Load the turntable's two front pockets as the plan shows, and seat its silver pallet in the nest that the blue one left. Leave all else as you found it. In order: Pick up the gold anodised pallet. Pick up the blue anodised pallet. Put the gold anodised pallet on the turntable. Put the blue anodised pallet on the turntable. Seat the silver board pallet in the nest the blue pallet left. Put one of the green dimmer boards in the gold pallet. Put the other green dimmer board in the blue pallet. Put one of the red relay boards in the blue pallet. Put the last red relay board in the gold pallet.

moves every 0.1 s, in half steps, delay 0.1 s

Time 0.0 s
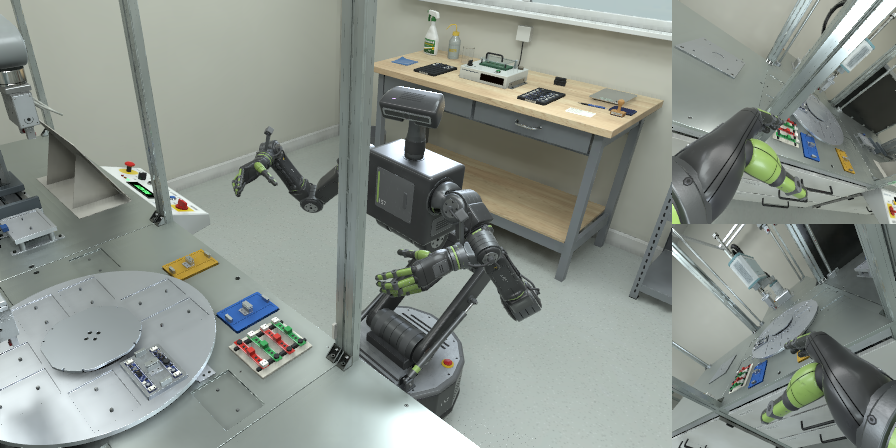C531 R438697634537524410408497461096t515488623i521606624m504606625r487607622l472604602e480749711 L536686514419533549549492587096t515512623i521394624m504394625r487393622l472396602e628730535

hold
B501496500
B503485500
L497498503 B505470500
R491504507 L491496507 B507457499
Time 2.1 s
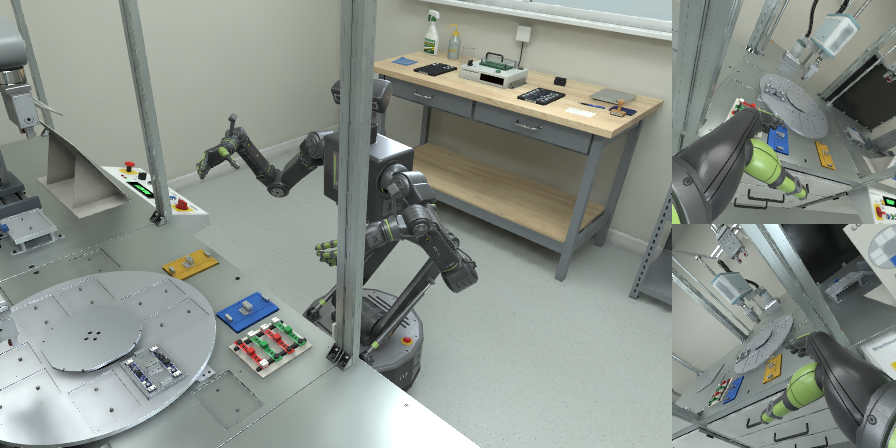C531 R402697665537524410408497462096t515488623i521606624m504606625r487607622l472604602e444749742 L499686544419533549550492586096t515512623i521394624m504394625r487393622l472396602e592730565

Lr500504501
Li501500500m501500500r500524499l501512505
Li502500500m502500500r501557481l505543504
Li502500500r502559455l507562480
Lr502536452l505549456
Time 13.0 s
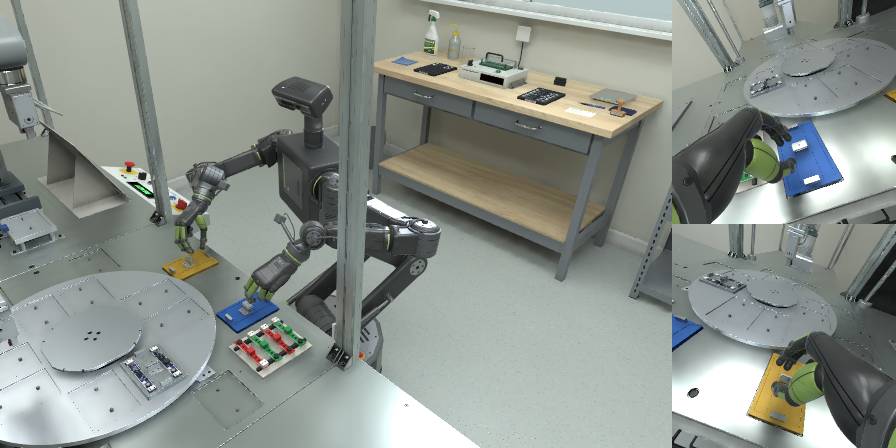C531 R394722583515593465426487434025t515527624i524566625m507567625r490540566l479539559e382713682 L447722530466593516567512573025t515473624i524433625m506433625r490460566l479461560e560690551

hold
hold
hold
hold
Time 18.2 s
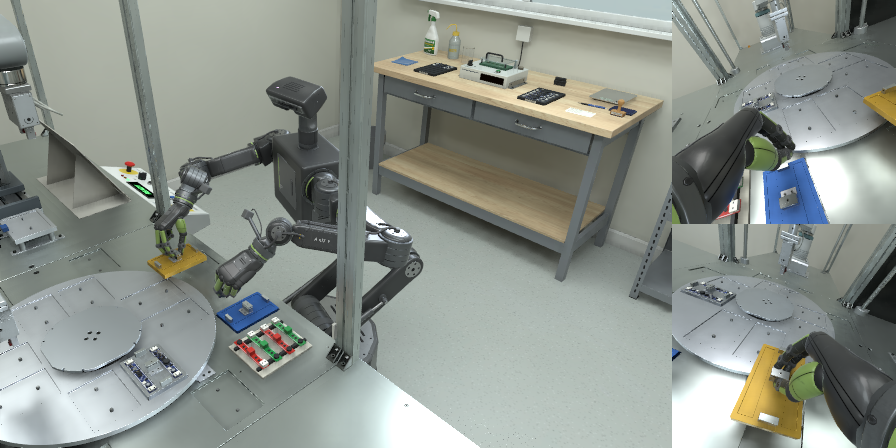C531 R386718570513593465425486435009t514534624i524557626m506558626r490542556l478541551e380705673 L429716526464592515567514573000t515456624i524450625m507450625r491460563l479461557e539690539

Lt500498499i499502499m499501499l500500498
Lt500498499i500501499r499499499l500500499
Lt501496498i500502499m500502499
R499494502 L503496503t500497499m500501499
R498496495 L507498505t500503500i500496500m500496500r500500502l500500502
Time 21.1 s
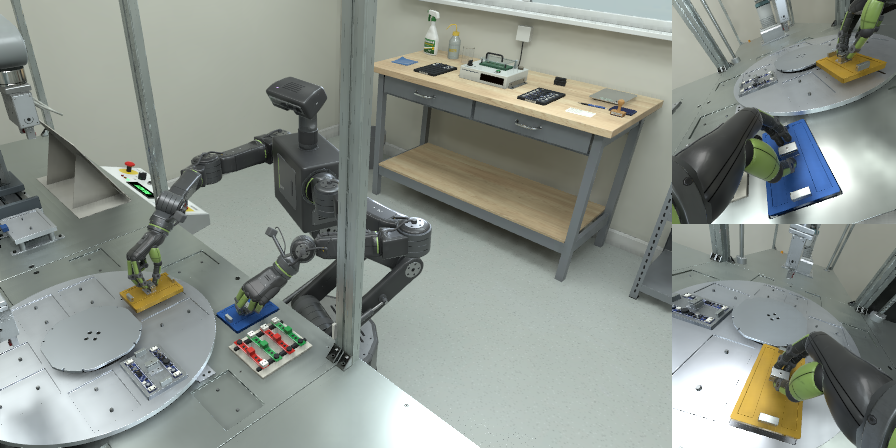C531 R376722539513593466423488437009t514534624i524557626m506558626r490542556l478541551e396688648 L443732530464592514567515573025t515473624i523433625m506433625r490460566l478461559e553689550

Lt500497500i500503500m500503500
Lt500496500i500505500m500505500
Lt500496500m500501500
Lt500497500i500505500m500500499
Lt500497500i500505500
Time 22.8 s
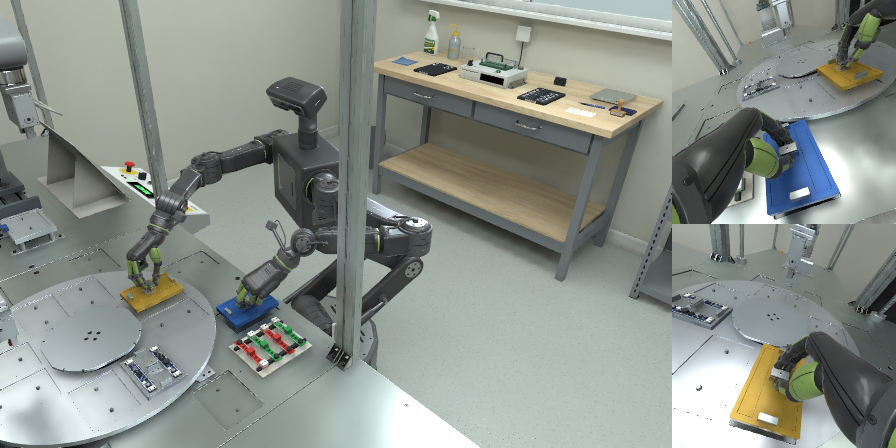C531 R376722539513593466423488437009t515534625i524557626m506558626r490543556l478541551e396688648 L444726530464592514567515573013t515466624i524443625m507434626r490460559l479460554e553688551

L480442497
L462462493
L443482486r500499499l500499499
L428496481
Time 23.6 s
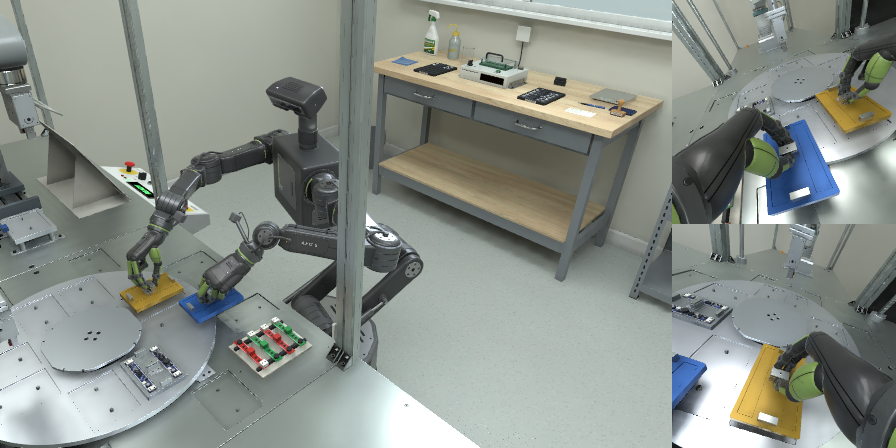C531 R376722539513593466423488437009t515534625i524557626m506558626r490543556l478541551e396688648 L419718523464592515567514573013t515466624i524443625m507434626r490458556l478458551e531690535

L417504477e417506472
L432502482e434502483
L453496488e451500489
L470498494e470502496
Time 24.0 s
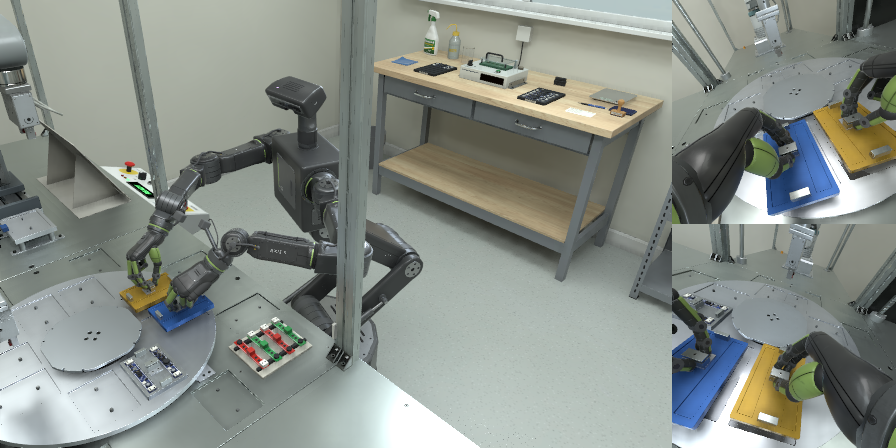C531 R376722539513593466423488437009t515534625i524557626m506558626r490543556l478541551e396688648 L401720518464592515567514573013t515466624i524443625m507434626r490458556l478458551e513691529

L486494497
hold
hold
hold
hold
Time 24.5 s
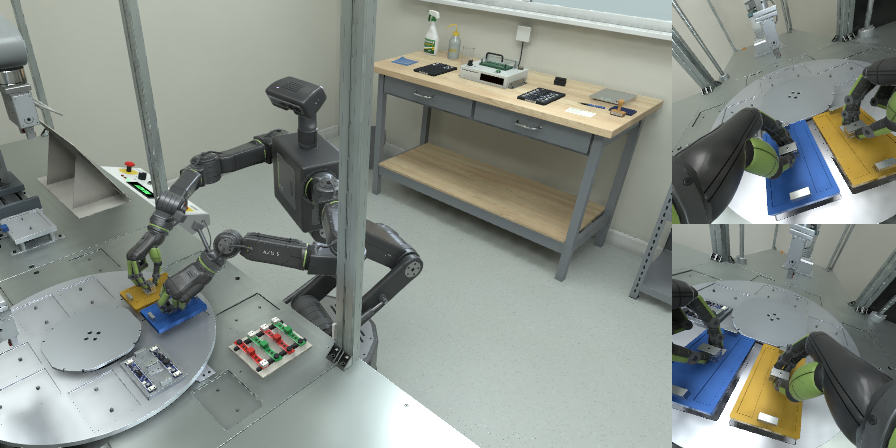C531 R376722539513593466423488437009t515534625i524557626m506558626r490543556l478541551e396688648 L398720517464592515567514573013t515466624i524443625m507434626r490458556l478458551e509692529

hold
L503494503
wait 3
Lt504479492m499513494r500499500
hold
hold
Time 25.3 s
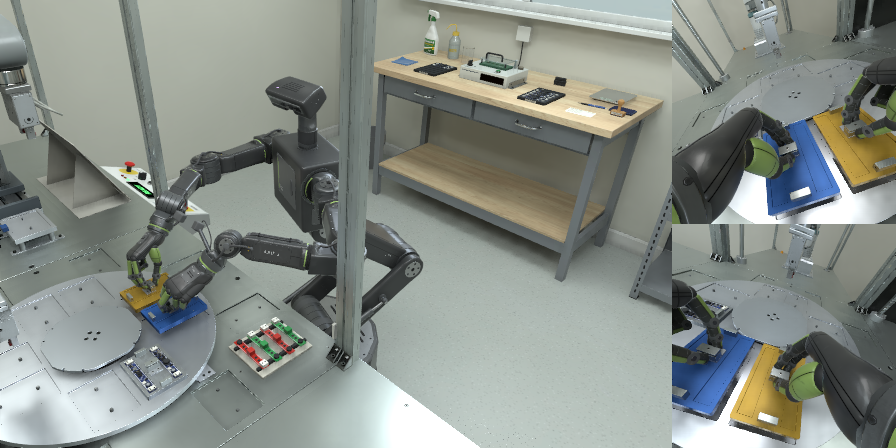C531 R376722539513593466423488437009t515534625i524557626m506558626r490543556l478541551e396688648 L399720517464592515567514573013t516466624i524443625m507434626r490457556l478458551e509692529

R502498505502500501500 L501504504498498499500
R504504508 L501514504496496501500
R504506508 L501516504t502479492i497513495m500506498
R500508506 L501510504498498499500
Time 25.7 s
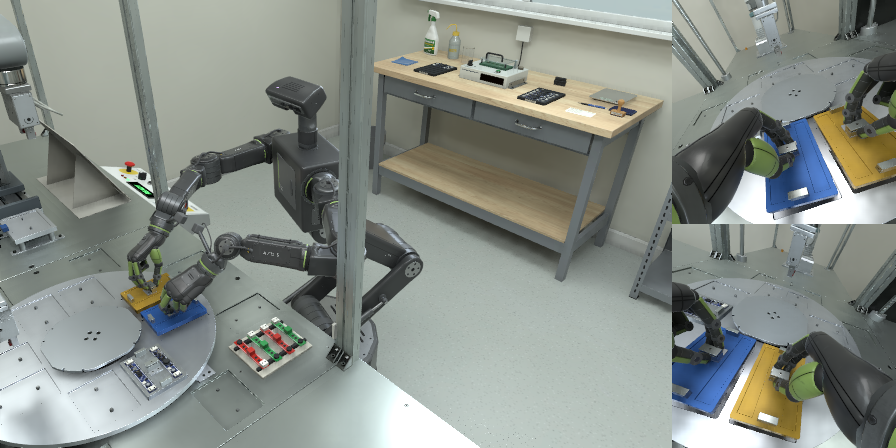C531 R376723539513594467423488437009t515534625i524557626m506558626r490543556l478541551e396688648 L398723517464592513566516574009t515465624i524442626m506440623r490457556l478458551e509692529

R501506504 L503506503
R501506504 L503508503
R501504504 L503508503
R501506504 L501510503
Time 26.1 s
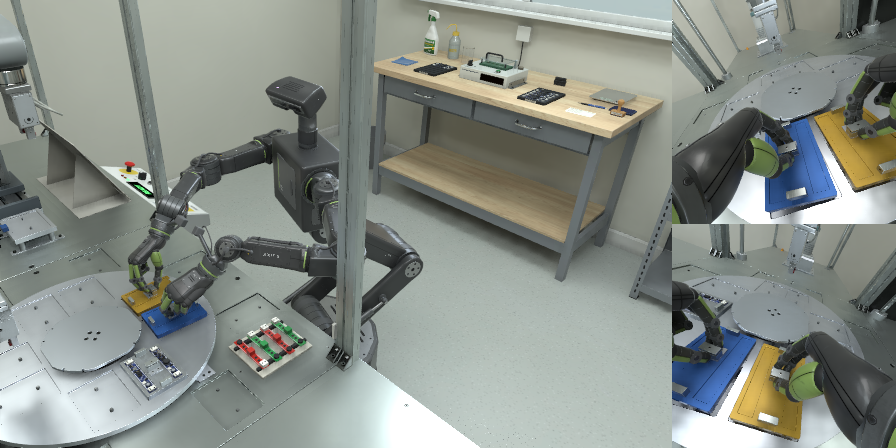C531 R376725540513593467423488437009t515534625i524557626m506558626r490543556l478541551e396689649 L398724517463592512565516574009t515465624i524442626m507439623r490457556l478458551e509693529

L501512503
hold
hold
L501502503
L501494503
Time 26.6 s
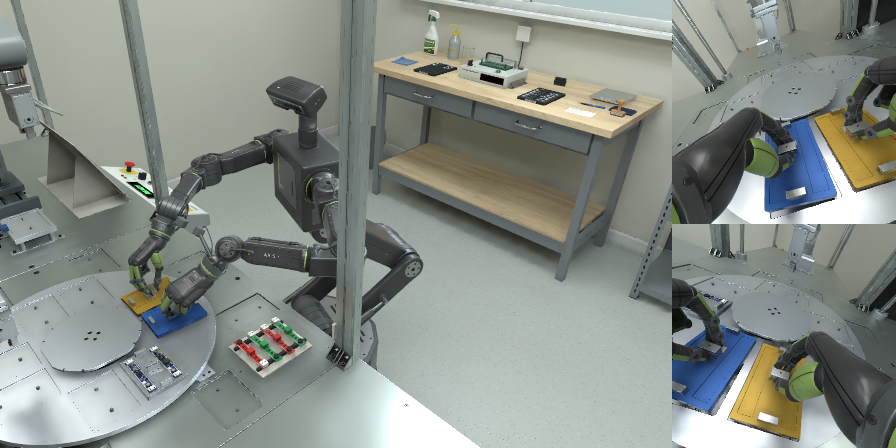C531 R376726540513593467423488437009t515534625i524557626m506558626r490543556l478541551e396690648 L398724517463592512565517574009t515465624i524442626m507439623r490457556l478458551e509693529

L501486503t504481493i497514495m499506498
L501480503
L501478503
L501482504
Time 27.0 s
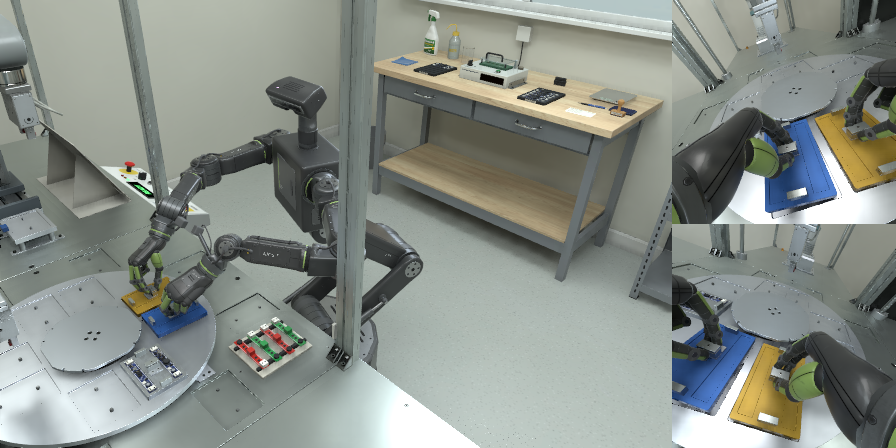C531 R376726539513593467423488437009t515534625i524557626m506558625r490543556l478541551e396690649 L399723517464593512565515574009t515465624i523442626m506440624r490457556l478458551e508692529

hold
hold
L501492503
hold
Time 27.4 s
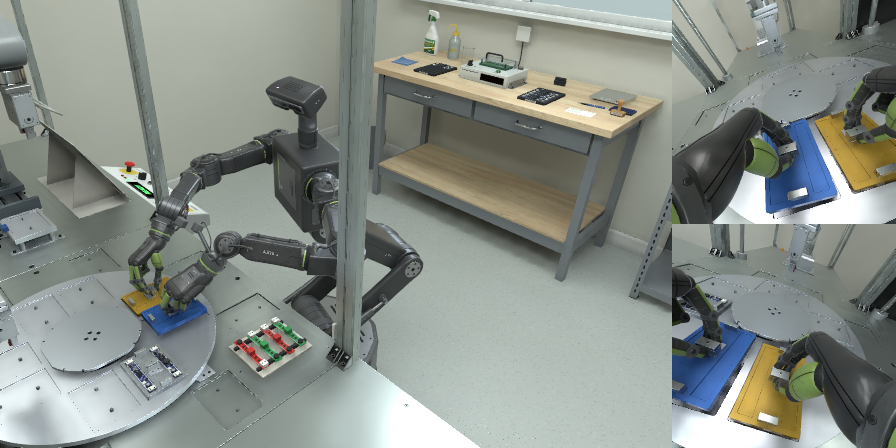C531 R376726540513593467423488437009t515534625i524557626m506558625r490543556l478541551e396690649 L399722517464593512565516574009t515465624i523442626m506440624r490457556l478458551e508692529

hold
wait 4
L501500503500496500500
L501504504500492500500
L501508504
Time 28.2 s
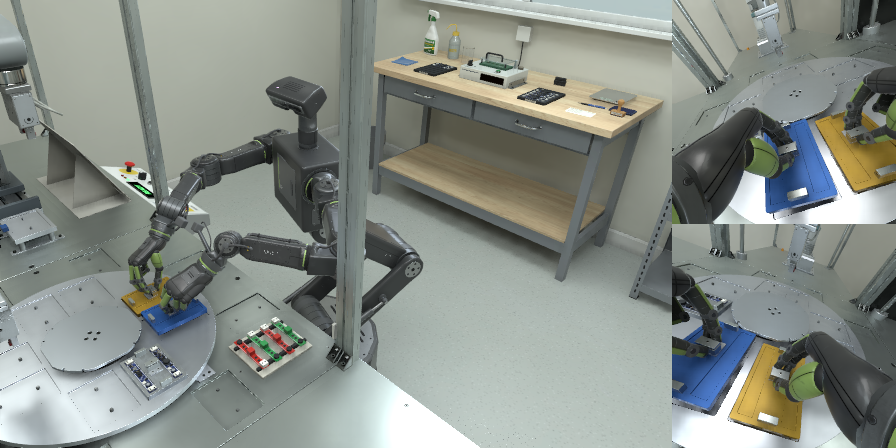C531 R376726540513593467423488437009t515534625i524557626m506558625r490543556l478541551e396690649 L399722517464592512564516575009t515465624i523442626m506440624r490457556l478458551e508692529

L501508504
L503508503
L503506503
L501504503
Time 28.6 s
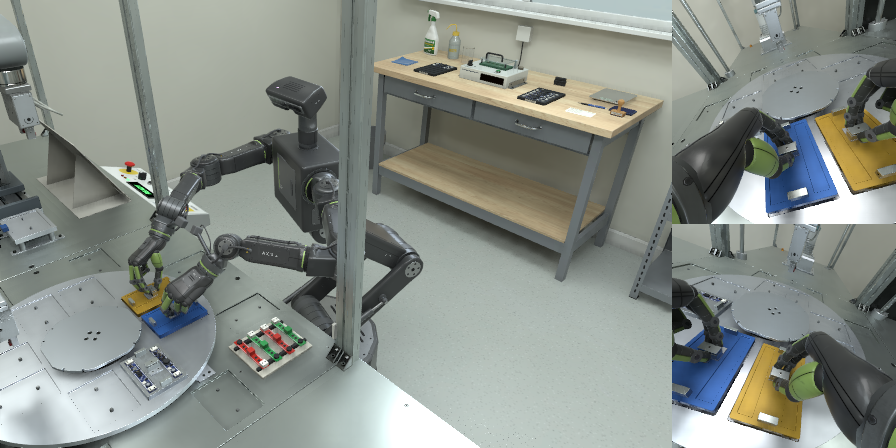C531 R376726540513593467423488437009t515534625i524557626m506558625r490543556l478541551e396690649 L398725517464592511563515576009t515465624i523442626m506440624r490457556l478458551e508693529

L499504502
hold
hold
L501500503
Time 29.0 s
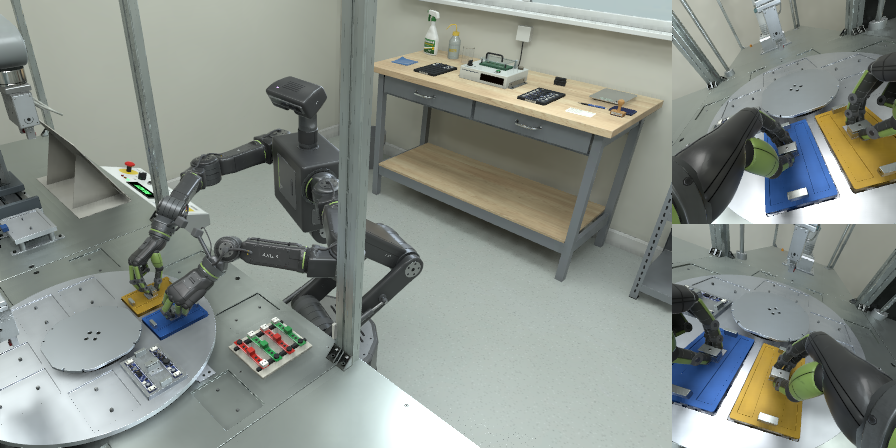C531 R376726540513593467423488437009t515534625i524557626m506558625r490543556l478541551e396690649 L399726517463592511563516576009t515465624i523442626m506440623r490457556l478458551e508693529

hold
Rt502521492
L501498503501500498500
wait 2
R501500503t502516495i498492497m500494497 L501500503t504485495i499510496m500503499
R501498503t501505498i499497499m500498499 L501498503t501495499i500504499m500501500
R501496503t500499500i500501500m500501500 L501496503t500501500i500499500m500499500
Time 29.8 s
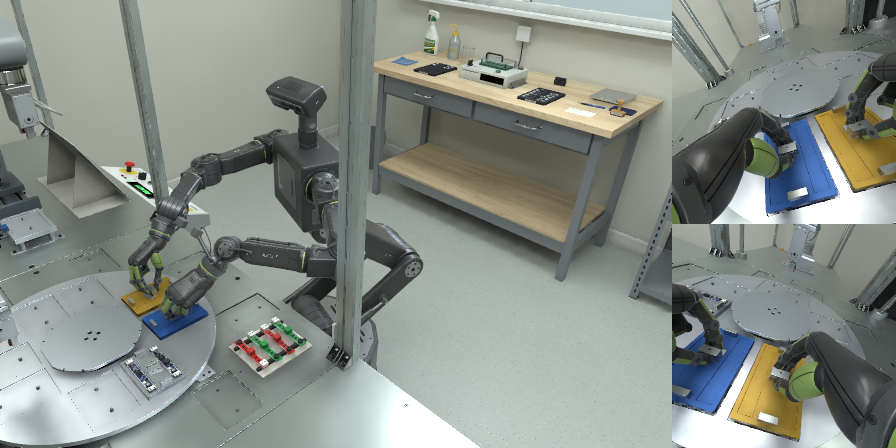C531 R376726540513593467423488437009t515534624i524557626m507558625r490543556l478541551e396690649 L399726517464593511563515576010t515465624i523442626m506440624r490457556l478458551e508693529

R501492503t500497500i500503500m500503500 L499494504t500503500i499497500m500497500
R501490504t500496500i500505500m500505500 L499490504t500505500i500495500m500495500
R501488504t500493500i500509500m500508500r500498504l500499502 L501486503t500506500i500491499m500493501r500502504l501501504
R501488503t500496500i500507500m500506500l500498505 L501480503i500494499m500497501r500501503l500501503
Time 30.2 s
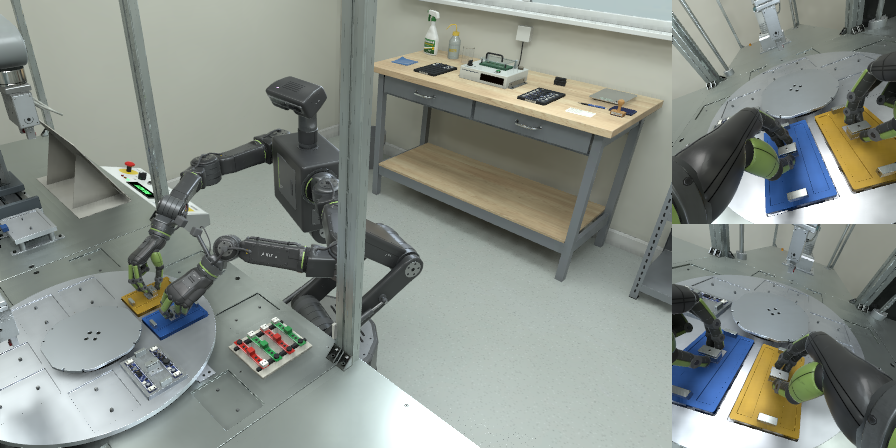C531 R376725540513594467423488437020t515528625i524563626m507564625r490542556l478541552e396689649 L398725517464593511563515576021t515471624i523436626m506434624r490458557l478459552e508693529

R504488501r500498507l500499504 L502470501i500497500r500502507l501502506
R503484503i500501500r500500504 L501460498500496500500l500501503
R503480503r500500502l501500502 L502456494500492500500r500500504l500500503
R502474505r500500502 L501466490499484502500r500500502l500500502
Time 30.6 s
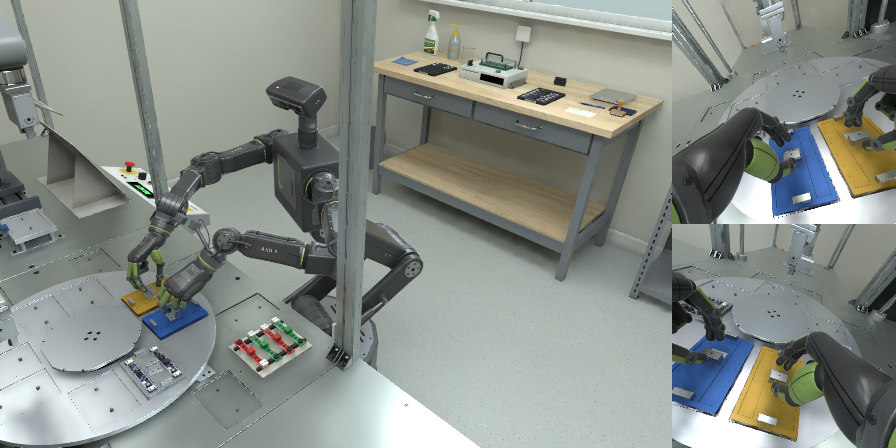C531 R376723540513593467423488437026t515526625i524567626m507567625r490541563l478540556e396688649 L399719517464593511561515578025t515473624i523433626m506434625r490460563l478461557e507692528

R504470506r500499503l500500502e503474497 L500484481499478502500r500500502l501501502
R507470509r500500502l500500502 L501496475500472500500l501500501e484494496
R510470514r500500502 L501498468500466500500r500500501l501500501e480494497
R514474520500498500500 L500496464500462500500e475498499
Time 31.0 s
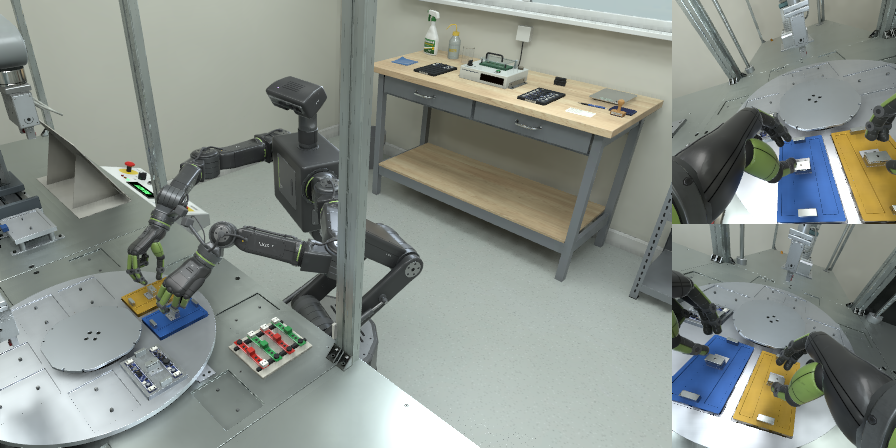C531 R377717541513593467423488437026t515526625i524567626m507567625r490540565l478540558e395684649 L399716511462592504546515587025t515473624i523433626m506434625r490460565l479461559e505691528

R518480526l500499501 L500498466500462500500e471500498
R523484532 L500496464499462502500
R527486537 L500496464499462502500
R530488541l501500500 L501498467500462500500
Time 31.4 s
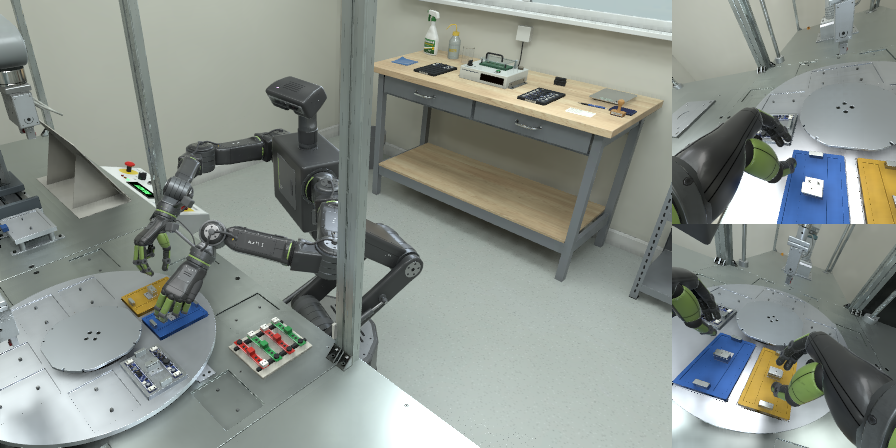C531 R381714546513593467423488437026t515526625i524567626m507567625r490540566l478539559e391681654 L398716502461592494520515597025t515473624i523433626m506434625r490460566l479461559e499690528

R531486543 L500498466500462500500
R532486546 L500498466500462500500
R534486548502500501500 L500496466500462500500
R534486546 L500496466498462499500
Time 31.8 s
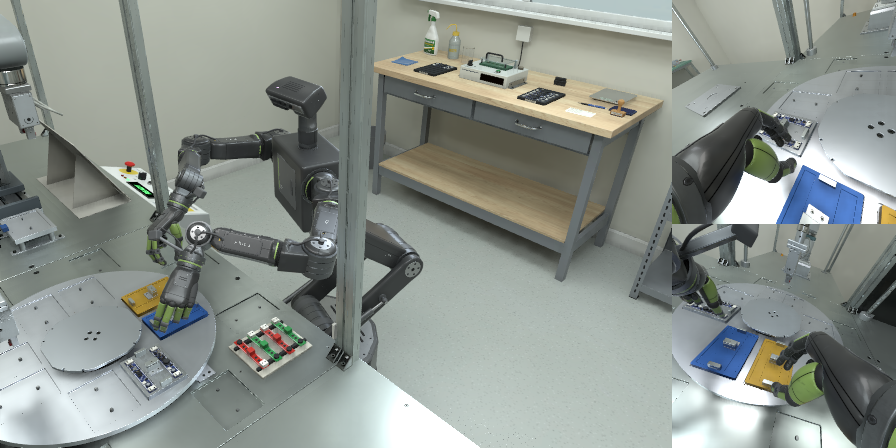C531 R387711555512593466423487437026t515526625i524567626m507567625r490540566l479539559e386678662 L398716494464592485492513599025t515473624i523433626m506434625r490460566l479461559e491691528

R534486546 L500496464498462499500
R531486543 L498498463500462500500e449490511
R530488541 L498496465499462502500
R527488537 L498494465499462502500
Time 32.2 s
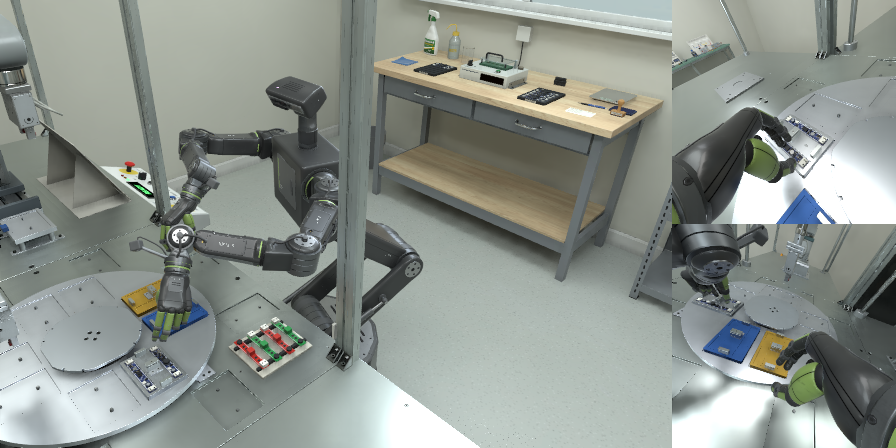C531 R394709564512593467423487437026t515526625i524567626m507567625r490540566l479539559e382675668 L398716485470592475465513593025t515473624i523433626m506434625r490460566l479461559e480690530

R524490534 L500496466500462500500
R521490529 L500496466500462500500
R517492525 L500496466499464502500
R515494522 L498496470499468502500
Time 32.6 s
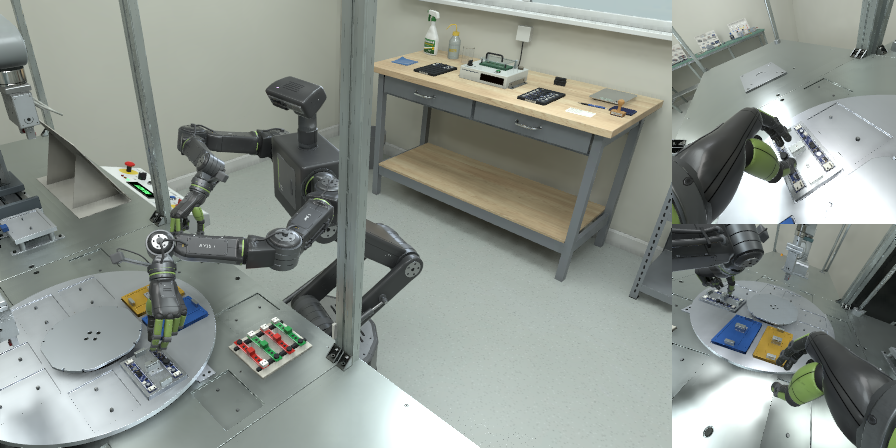C531 R399707570512593466423488437026t515526625i524567626m507567625r490540566l479539559e381673673 L398716477477592469440512579025t515473624i523433626m506434625r490460566l479461559e468688534

R513494517 L500496477498474499500
R508494513 L499496485498482499500
R506496508 L501498492498490499500
R504496506
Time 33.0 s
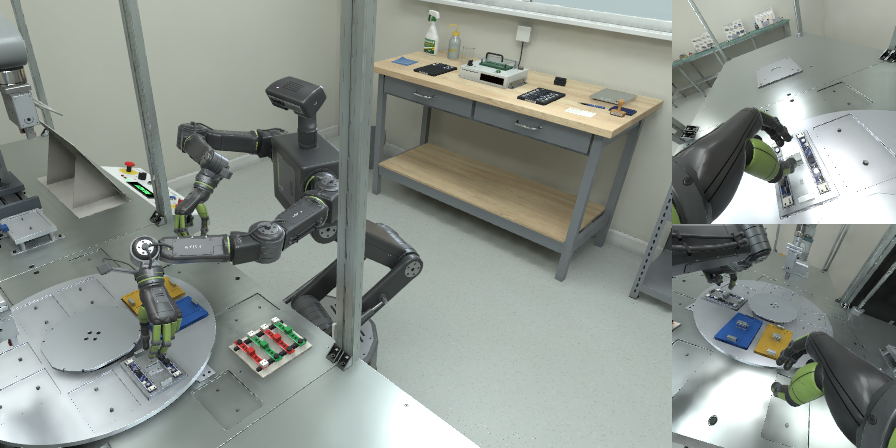C531 R401707573512593467423488437026t515526625i524567626m507567625r490540566l479539559e380672675 L398716472483592465428512568025t515473624i523433626m506434625r490460566l479461559e457687539

L502496501500498500500
hold
hold
hold
